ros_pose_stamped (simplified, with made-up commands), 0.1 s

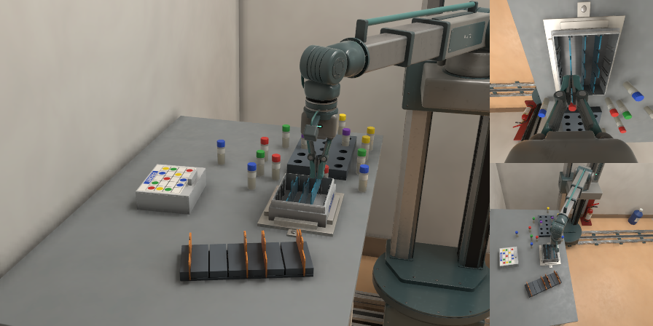R 728 -360 100, 0 0 -100, -3 -100 0, 1. Base. Camera 1866 -237 635, -88 -22 -41, -24 97 0
pose: {position: {x: 0.7276, y: -0.3598, z: 0.1001}, orientation: {x: 1.000, y: -0.015, z: 0.001, w: 0.001}}
gripper: {position: 0.0010}
base: {forward: 0.0000, left: 0.0000, turn_left: 0.000}

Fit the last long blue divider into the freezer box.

pose: {position: {x: 0.7276, y: -0.3598, z: 0.0759}, orientation: {x: 1.000, y: -0.015, z: 0.001, w: 0.001}}
gripper: {position: 0.0000}
